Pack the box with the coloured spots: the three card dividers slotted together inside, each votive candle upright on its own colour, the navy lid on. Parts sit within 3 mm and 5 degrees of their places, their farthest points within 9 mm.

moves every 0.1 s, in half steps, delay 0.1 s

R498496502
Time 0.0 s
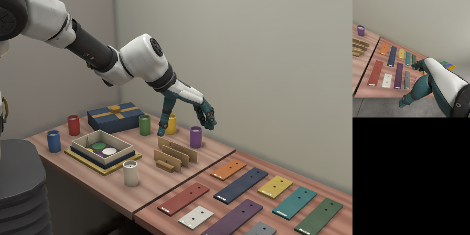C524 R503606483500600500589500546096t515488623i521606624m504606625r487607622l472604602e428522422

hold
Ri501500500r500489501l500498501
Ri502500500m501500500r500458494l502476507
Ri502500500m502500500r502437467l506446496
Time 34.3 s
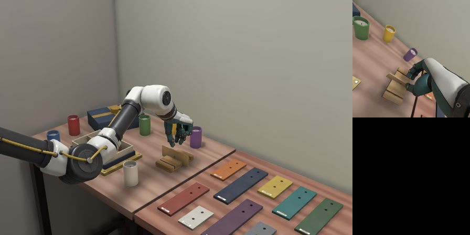C524 R497663570500600500564500577014t515532624i524561625m506561625r490540566l479539560e435636489

hold
hold
R494510499500502500500
R492526501500504500500
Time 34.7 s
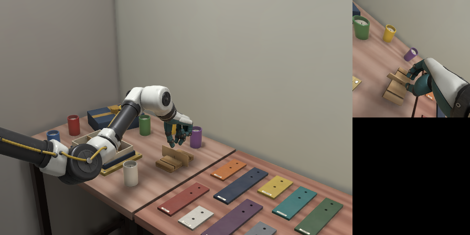C524 R497663570500600500564500577014t515532624i524561625m506561625r490540566l479539560e435636489

R492536501
R496530500t500504500i499495500m500495500
R496518500
R498506498t500504500i500494500m500495500
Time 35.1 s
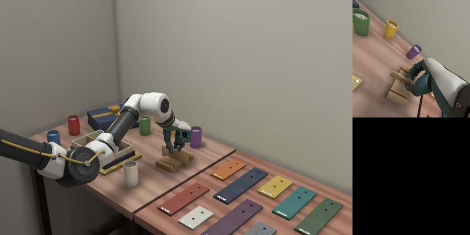C524 R496670570500600500565500576012t515533624i524560626m506560625r490540566l479539560e433639489

R498498498t500504500i500494500m500495500
Rt500504500i500494500m500495500
Rt500504500m500495500
Rt500502499i499498499m500499499
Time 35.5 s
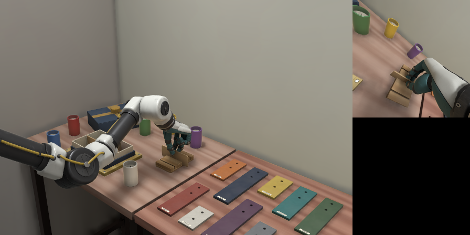C524 R496671570500600500565500576002t515537624i524554626m506554626r490540566l479539560e433639489

Rt501507497i499497498m500498498r500501499l500501499
Rt501511496i499495498m499496497r500500497l500500497
hold
Rt501510497i498494498r500500497l501500497
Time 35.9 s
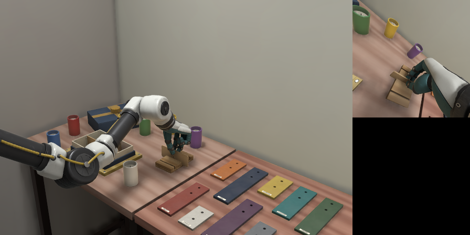C524 R496671570500600500565500576000t515538624i524552626m506553625r490540565l479539558e433639489

R496482498m500495498r500500497
R498460498r500500497l501501498
R496430500r500500497l500500498
R494404499500498500500
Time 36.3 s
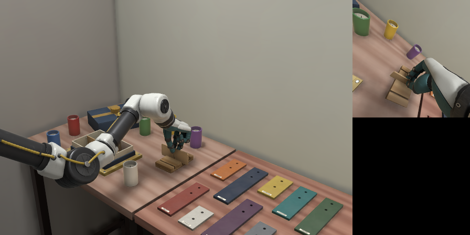C524 R496668570500600500565500576000t515538624i523552626m506553625r490540561l479540555e433638489

R480404502500490500500r500501497l500500498
R457426508500476500500
R437458512500466500500
R430480514500462500500r499501499l500501499
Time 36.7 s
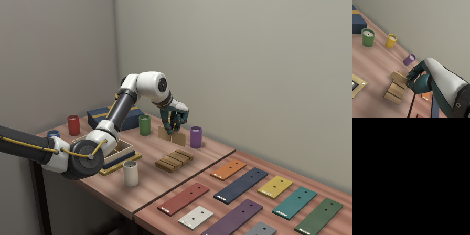C524 R492651571500600500559500581000t515539624i523552626m506552625r491541558l479540553e436634491

R428492514500460500500
R426496513500460500500
R426496513500460500500r500501499l500501499
R426496513500460502500
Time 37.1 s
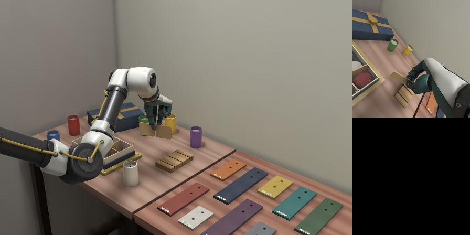C524 R478649574501600500535500594000t515539624i523552626m506552625r490541557l479541552e435636489

R428496514500460502500
R430496516500460500500
R428496516500460500500
R428496514500460502500
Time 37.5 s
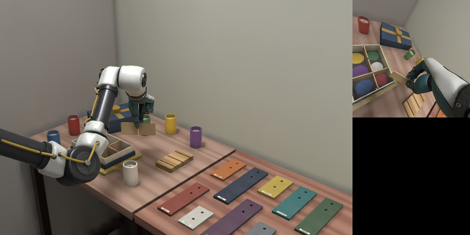C524 R464649577501600500506500600000t515539624i523552626m506552625r490542556l478541551e433638490

R428496514500460502500
R428496514500462500500
R428496514500462500500
R426496513500460500500
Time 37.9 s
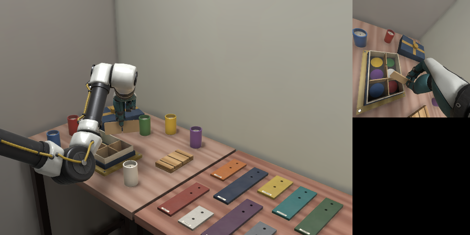C524 R449649580500600500478500598000t515539624i523552626m506552625r490542556l478541551e428640495

R428500514500460500500
R430504516500462502500
R443516513500470502500
R465532505500482500500
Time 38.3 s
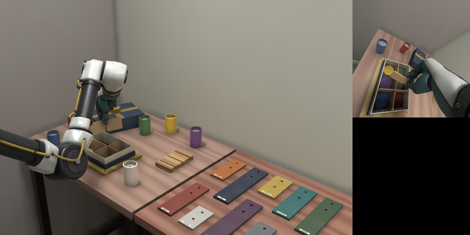C524 R436649583501600500455500589000t515539624i523552626m506552625r490542556l478541551e422642502

R486532499500492500500
R496516498
hold
hold
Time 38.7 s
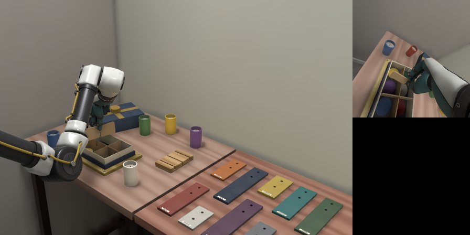C524 R430655584500600500444500583000t515539624i523552626m506552625r490542556l478541551e418644502

R489504505504500502500
R485510511505502507500
R483512512505502507500
R483510512505502507500
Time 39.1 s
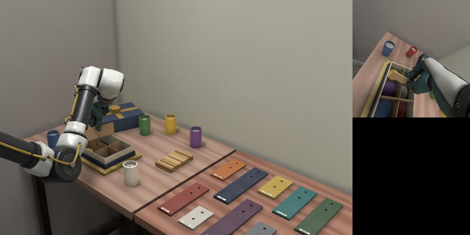C524 R429657586498600502445497583000t515539624i523552626m506552625r490542556l478541551e418645502

R487512507
R496512502
R498514500
R498516500502498500500
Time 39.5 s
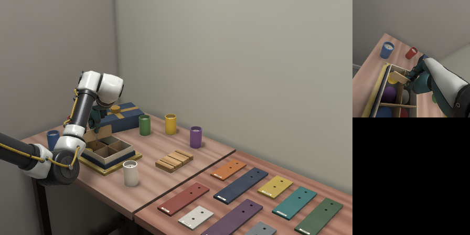C524 R427660587495600504445494584000t515539624i523552626m506552625r490542556l478541551e416647501

R498516498502486500500
R498512498500474500500
R498512498500468500500
R498514498500468500500
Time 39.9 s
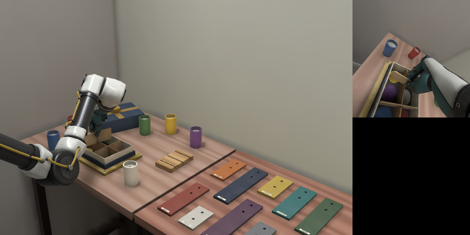C524 R427663588494600504438493578000t515539624i523552626m506552625r490542556l478541551e416646502

R498526498498478500500
R498532498
R498526496
hold
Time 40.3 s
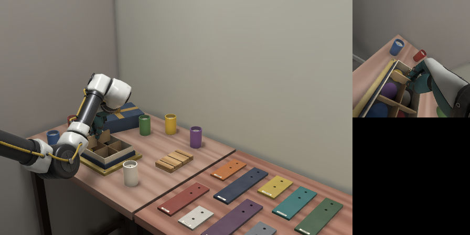C524 R426667588494600503427493568000t515539624i523552626m506552625r490542556l478541551e416644505

R498506498
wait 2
R498502498t500505499i500497499m500498499
R498498498t499500500i500499500m500499500
Rt500498500i500502500m500502500
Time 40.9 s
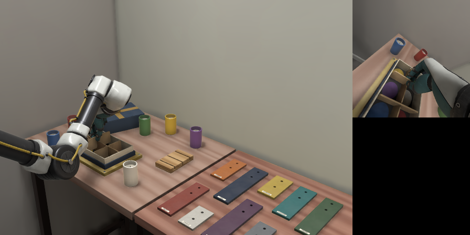C524 R427668588494600503427493568000t515539624i523552626m506553625r490542556l478541551e416644504

R496496498500500498500t500496500i500504500m500504500
R494482499497498492500t500494500i500509500m500508500r500499502l500499501
R492470501495498488500t500493500i500508499r500497503l500499504
R487470509497498490500t500498500i500504499m500504500r500499506l500499503
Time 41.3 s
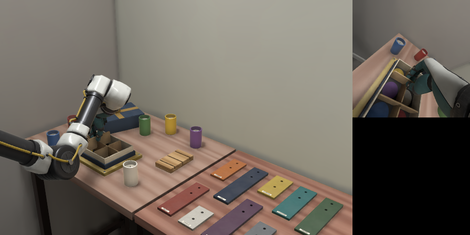C524 R427667588496600502426496567007t515535624i524557626m506557625r490542557l478541551e415644505

R483484512i500501500r500500504l501499505
R485498509r500499503l501499504
R494506501r500500502l501499504
R498510500r500500502l500500502
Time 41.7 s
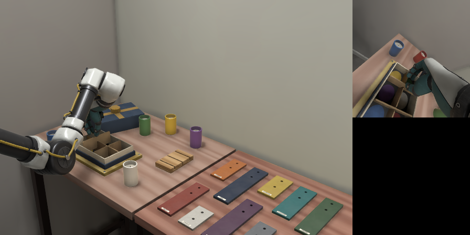C524 R424664590500600500425500567014t515532624i524561625m506561625r490540562l479539557e412643509

R498512498r500500502
Rt500499501r500500502l500500501
R498510498
Rr500501501
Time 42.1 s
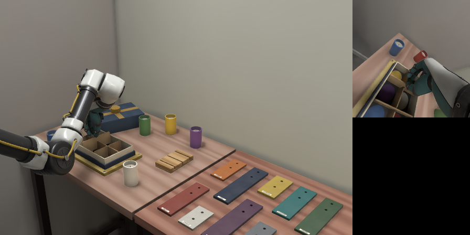C524 R424665590500600501426500567012t515535623i524561626m506561625r490540564l478539559e412643509

Rt500497501
Rt500496501
R496510498
R496516498t500495502
R498520498
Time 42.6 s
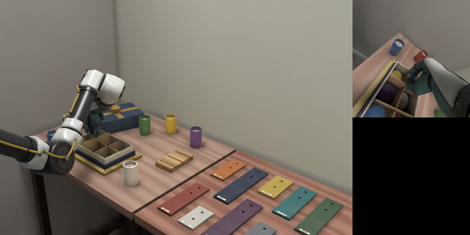C524 R424665590501600501425500567012t515534624i524561626m506561625r490540566l479539560e412644509

R498522498
R498520498
hold
Rt499497500
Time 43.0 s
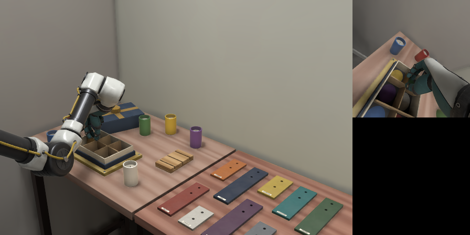C524 R424668590500600501425500567014t516533625i524561626m506561625r490540566l479539560e411644509

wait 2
R498512496
R498514496
hold
R498514498t499497501
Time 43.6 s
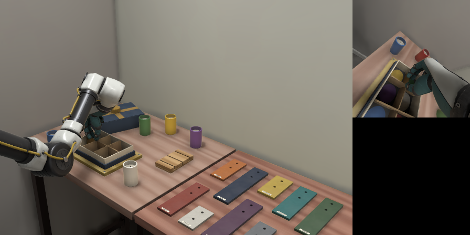C524 R424668590501600501426500567014t515533624i524561626m506561625r490540566l479539560e411644509

R498514498
hold
Rt498497501
R498502498
R498482498
R488452499500504502500t499483500i500512500m500512500
R470420497500512500500t500476499i500521500m500521500
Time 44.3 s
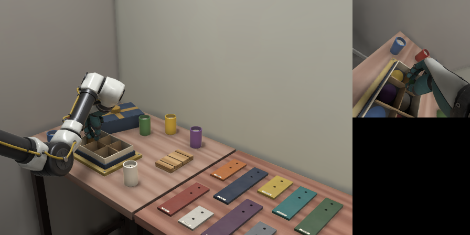C524 R424668590500600500425500567015t514531625i524561626m506561625r490540566l479539560e411644509

R442424497500522500500t501483499
R420456499500532500500t501493500
R405486501500538500500t501500500
R403496501500538500500
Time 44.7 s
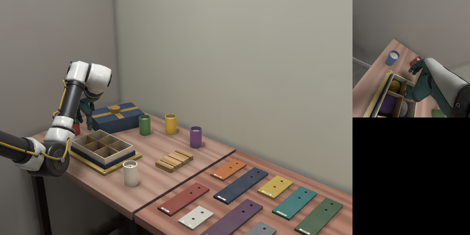C524 R414655590500600500436500577056t514511624i524581626m506581625r490540566l479539560e405646510

R403498501500538500500
R405498501500538500500
R422506501500532500500
R448522499500520500500
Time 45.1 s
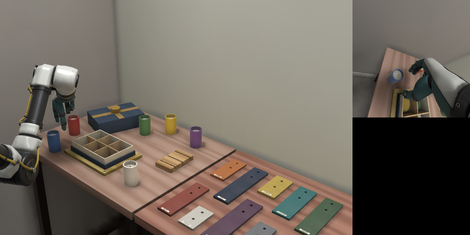C524 R397655590500600500457500590056t515511624i524582626m506582625r490540566l479539560e381654511

R476524500500510498500
R492514499
hold
R498498498
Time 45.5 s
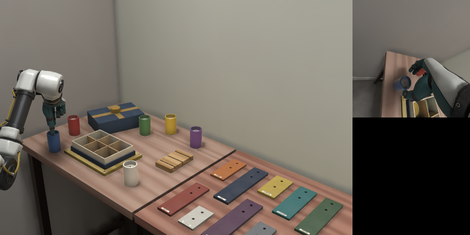C524 R388659590500600501469500595056t515511624i524582626m506582625r490540566l479539560e370655510

hold
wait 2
R498514498
R498530498
R496538498498500500500
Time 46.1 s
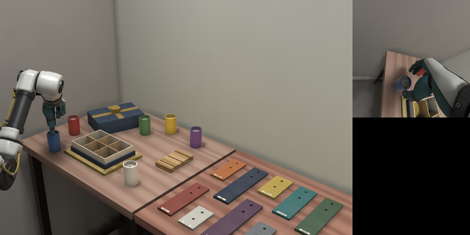C524 R388660590500600501469500595056t515511624i524582626m506582625r490540566l479539560e370656509

R498530500t500506500i500495500m500495500
R498518500
R498508498t500505500i500495500m500495500
Rt500504500i500495500m500495500
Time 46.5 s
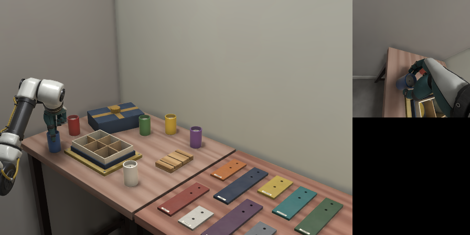C524 R388667590500600499469501595048t515515624i524578626m506578625r490540566l479539560e370658506

Rt500504500i500495500m500495500
Rt500504500i500494500m500495500
Rt500501500i500499500m500499500
Rt500506499i500497499m500498499r500500499l500500499
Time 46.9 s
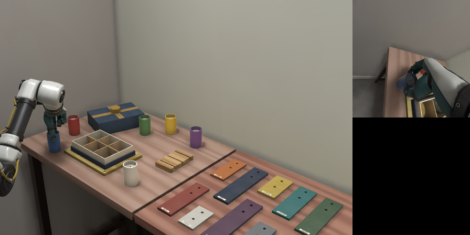C524 R388668590500600500469500595041t515518625i524573626m506574626r490540566l479539560e370658506

Rt501512498i499495499m500495498r500500497l501500497
R498494500t501515497i499493499m500493498
R498482500r500500497l501501497
R498462498t501515497i499492498m500492498r500500497
R498434498i499491498l500500498
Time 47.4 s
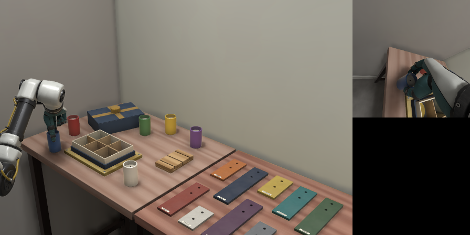C524 R388667590500600499469501595039t515520624i524573626m507574625r490540563l479539557e370658506

R498406498r500500497l500500498
R514400495
R541412488r500501497l500501498
R572444478
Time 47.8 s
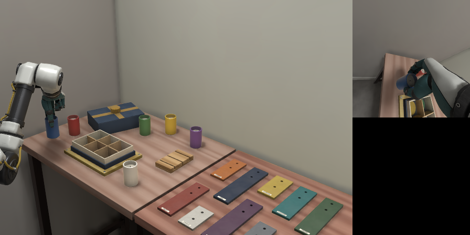C524 R389651590500600500469500595038t515520624i524573625m507573625r490540559l479540554e372652514

R593470470
R600490461i499492499m499492498r499501498l500501498
R598496455
R597496449
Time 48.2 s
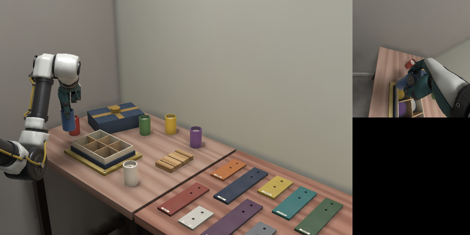C524 R407644585500600500469501595038t515520624i524573625m506573625r490541557l479541552e394651511

R595496444
R594496442
R590496442
R573502448
